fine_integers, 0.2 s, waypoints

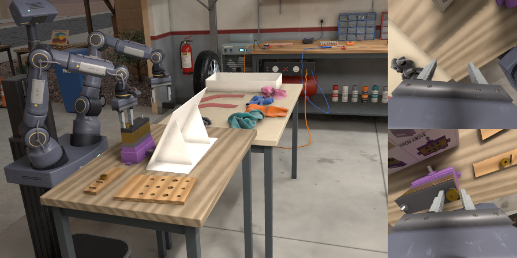R 416 -27 182, 0 0 -100, -25 -97 0, 38. L 398 376 181, 0 0 -100, -71 -71 0, 74. Base. Camera 1300 -1497 723, -34 88 -33, 94 34 -6
41617,-2736,18163,31139,-4034,38,3785,39787,37614,18088,29011,-11998,79,7392,0,0,0

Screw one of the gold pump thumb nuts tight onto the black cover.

41647,-2742,18107,31200,3381,13,3785,39795,37616,18084,29016,-12002,75,7392,-3,-16,0
